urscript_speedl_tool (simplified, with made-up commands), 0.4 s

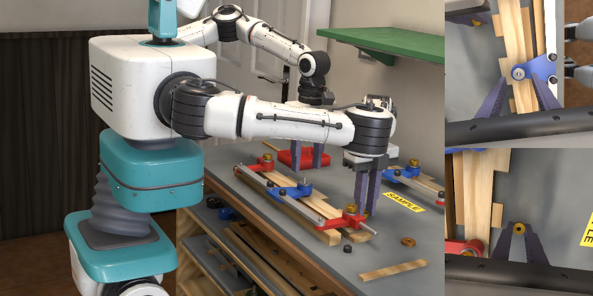R 365 587 1305, 0 100 0, 90 0 44, 24. L 228 505 1397, 0 100 0, -90 0 -44, 52. Base. Camera 623, 1 32 95, 100 -3 0

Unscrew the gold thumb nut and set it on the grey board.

right: speedl(in_tool([-0.001, 0.000, 0.003, 0.00, 0.00, 0.00]), a=5)
right: rq_move(175)
left: speedl(in_tool([0.001, 0.000, 0.031, 0.00, 0.00, 0.00]), a=5)
left: rq_move(151)
set_base([0.000, 0.000, 0.000])
